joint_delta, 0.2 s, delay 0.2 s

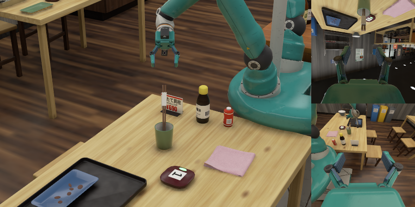R joints 4 12 107 55 75 58, 435 -74 366, 1 95 -31, 99 2 11, 96. L joints 6 14 116 112 -97 -36, 314 462 266, -43 75 -50, -87 -50 0, 70. Torso joints 449. Camera -594 1935 1020, 48 -74 -47, -85 -53 -2

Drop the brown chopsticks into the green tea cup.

L494500493503491495500
